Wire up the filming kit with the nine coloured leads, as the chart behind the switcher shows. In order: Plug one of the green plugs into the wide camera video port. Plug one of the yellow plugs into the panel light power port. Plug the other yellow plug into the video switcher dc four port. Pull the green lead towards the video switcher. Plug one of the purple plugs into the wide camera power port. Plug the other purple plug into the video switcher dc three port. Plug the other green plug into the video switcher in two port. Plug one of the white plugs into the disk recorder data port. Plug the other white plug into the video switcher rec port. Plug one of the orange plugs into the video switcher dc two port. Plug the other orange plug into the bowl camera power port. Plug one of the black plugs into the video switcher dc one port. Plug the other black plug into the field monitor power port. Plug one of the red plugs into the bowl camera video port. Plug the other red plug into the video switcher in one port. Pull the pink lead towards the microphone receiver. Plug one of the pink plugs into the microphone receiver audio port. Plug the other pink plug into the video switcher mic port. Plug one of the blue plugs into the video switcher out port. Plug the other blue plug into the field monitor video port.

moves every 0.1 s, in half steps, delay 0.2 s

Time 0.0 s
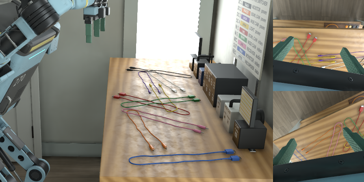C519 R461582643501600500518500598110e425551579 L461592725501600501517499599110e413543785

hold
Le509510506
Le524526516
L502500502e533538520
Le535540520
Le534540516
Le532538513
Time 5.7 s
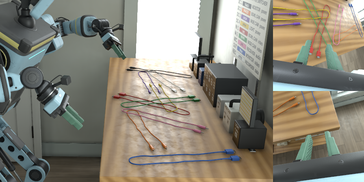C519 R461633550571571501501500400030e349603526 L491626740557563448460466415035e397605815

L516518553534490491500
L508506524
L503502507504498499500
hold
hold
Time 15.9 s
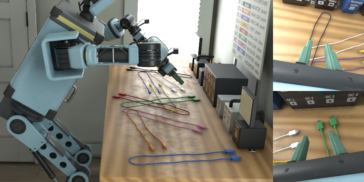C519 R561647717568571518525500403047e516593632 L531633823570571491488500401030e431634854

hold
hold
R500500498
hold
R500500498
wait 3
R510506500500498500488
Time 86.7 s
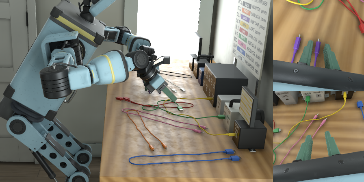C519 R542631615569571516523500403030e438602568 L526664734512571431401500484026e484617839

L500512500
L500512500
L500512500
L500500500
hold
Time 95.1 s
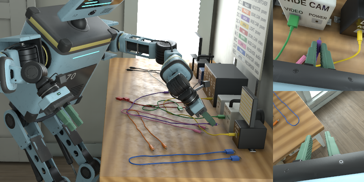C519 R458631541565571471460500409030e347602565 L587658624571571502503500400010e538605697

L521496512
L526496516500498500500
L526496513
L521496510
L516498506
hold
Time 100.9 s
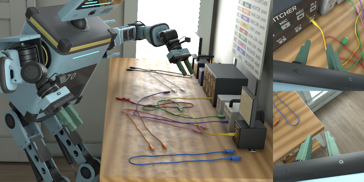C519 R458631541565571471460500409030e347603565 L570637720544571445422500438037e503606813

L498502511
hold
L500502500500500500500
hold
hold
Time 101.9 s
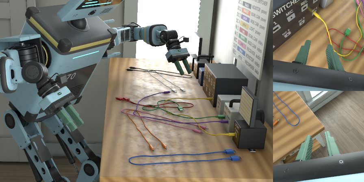C519 R459631541565571472460500408030e347602564 L568639727540571442418500442037e495608815

B490468542
B489468542
B490471540
B492476534
B494482525
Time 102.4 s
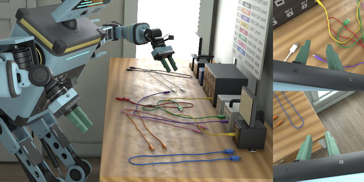C519 R469631538568571482475500403030e356602543 L548639738549571449428500431037e460608815

B497490514
hold
hold
hold
hold
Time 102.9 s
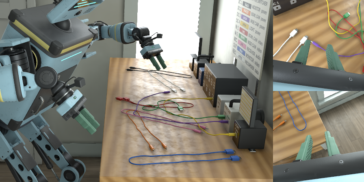C519 R473631538570571487481500402030e360602537 L539638742552571452433500426037e450608814

hold
hold
hold
L503504497500490500488
L504510494500478500500
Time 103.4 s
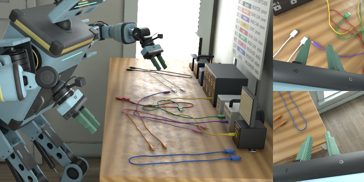C519 R474631538569571486481500402030e360602537 L540639743552571452432500426037e450608814

L507520491500466500500
L508526488500456500500
L509528486500448500500e543498489
L512528487497442499500
L512528487497440499500
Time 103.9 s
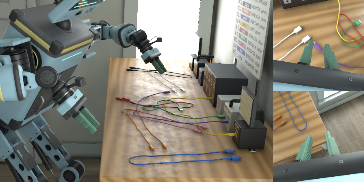C519 R473631538569571486481500402030e360603537 L541644740564572472460500408025e456606813

L509530486497438499500
L507532486497438499500
L507532486497440499500
L508544488498444501500e606482430
L509554490500450500500
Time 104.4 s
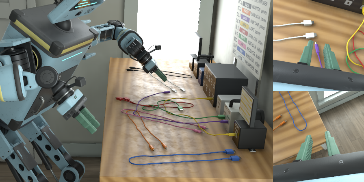C519 R473631538569571486481500402030e360603537 L544652737570571510515500401025e481602802

L509556496500468500500
L506554500499486503500
L503538503
L503524501500498500474
L502512499
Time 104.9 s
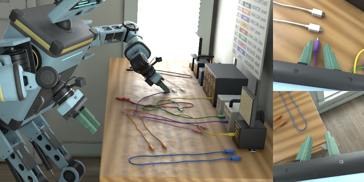C519 R474631538569571486481500402030e360602537 L546665736565571528539500408025e495602792

hold
hold
hold
hold
L499492496
L493476494
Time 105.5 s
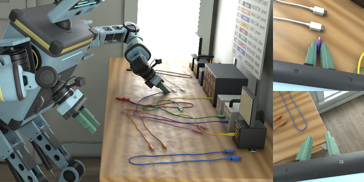C519 R473631538570571486481500402030e360602537 L546666736565570529540501408010e495603791

L485450495
L482432492500502500500e492478507
L497414482500506500500e498470501
L519404473502510499500e508466493
L547412462502516499500e512466487
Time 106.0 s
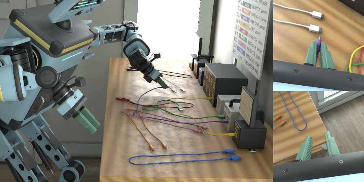C519 R473631538569571486481500402030e360602537 L544657735565571527539500408010e494601792

L570430453500524500500e517472478
L586468444500530500500e523486476
L590506440500534500500e527498470
L586544446499530498500e530510467
L578568458499524498500e528516467
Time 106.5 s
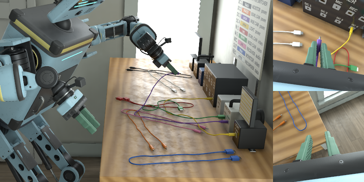C519 R473631538569571486481500402030e360602537 L557638724569571516522500402010e498593788

L570572475500516500500
L562562488498508501500
L550550495
L540540499
L530528501
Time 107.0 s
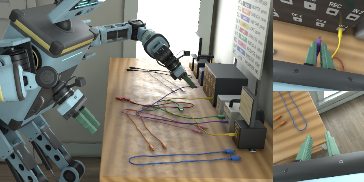C519 R474631538569571486481500402030e360603537 L578652715570571503504500400010e505597779

L520518501
hold
L502504499
L500502500
hold
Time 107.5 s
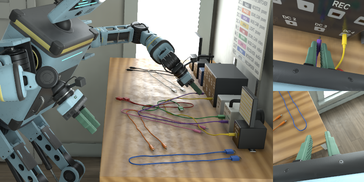C519 R474631538569571486481500402030e360603537 L586658715571571502503500400010e508600776

L501500502
L509500505
L518500508500502500500
L522502506
L520502503
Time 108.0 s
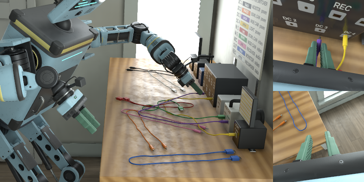C519 R473631538569571486481500402030e360603537 L587658716571571502503500400010e508600776

L517500500
L517500500e506494489
L511500500
hold
hold
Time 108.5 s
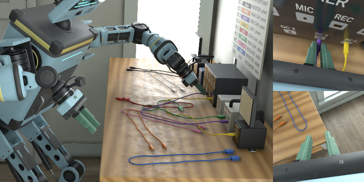C519 R473631538570571486481500402030e360602537 L591658717570571502503500400010e509599774

L511500500
L515500500
L520500501
L524500501
hold
L515500500500500496500
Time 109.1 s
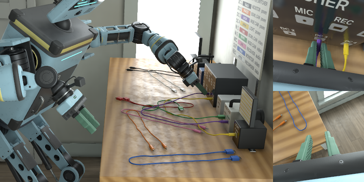C519 R473631538570571486481500402030e360602537 L593658717570572502503500400010e509599773

L509500501
L504500500
L500500500
L496500500
hold
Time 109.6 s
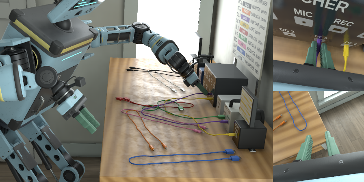C519 R473631538569571486481500402030e360602537 L593658717570571502503500400010e509600773

hold
hold
L496500500500500500512
hold
hold
hold
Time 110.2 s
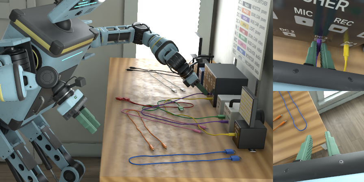C519 R474631538569571486481500402030e360602537 L593659717571570502503500400013e509600773

L494494500
L483482500
L470466499500502500500
L456452498500504500500
L449434490500518500524e474474538
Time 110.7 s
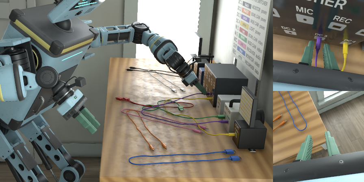C519 R474631538569571486481500402030e360602537 L591657717571570502503500400022e508599775

L446418478502540499500e461470548
L447420469502560499500
L450440462500570500500
L454468460501574502500
L454486460501574502500
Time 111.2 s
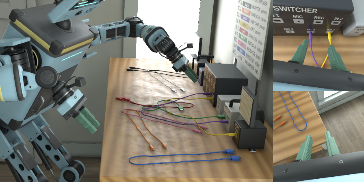C519 R473631538570571486481500402030e360602537 L577639712569570483476501403046e500594785

L456500464500572500500
L456506466500570500500
L457512468500566500500e499502498
L457524468500562500500
L461536472500556500500
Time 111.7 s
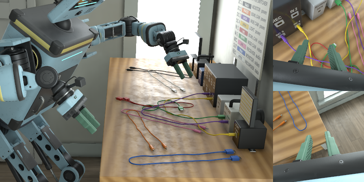C519 R473631538569571486481500402030e359602537 L564636701540571442418500443046e495595791

L468546480500544500500
L478546487498532501500
L486538493498520501500
L492526497500510500500
L497512499
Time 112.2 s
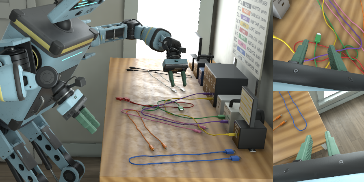C519 R473631538569571486481500402030e360602537 L556646695514571430402500481046e498599788

L500504500
hold
hold
L503508490500500500488
L505518481
L509532468
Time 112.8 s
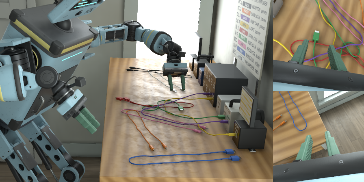C519 R474631538569571486481500402030e360602537 L556648695512571430401500483046e498600788

L510542460
L508550456
L509552462e526512464
L506548472e520510470
L505538481
